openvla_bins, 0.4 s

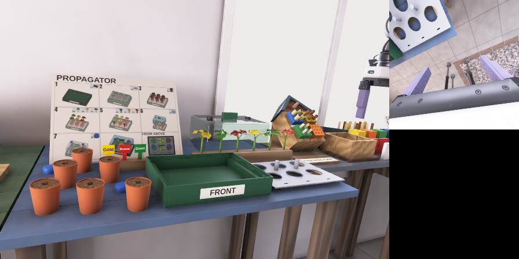R 490 -39 685, -8 97 21, 98 4 18, 110. Base. Camera 301, 8 -97 -21

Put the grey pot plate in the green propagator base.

121 132 134 128 126 128 255 128 128 128
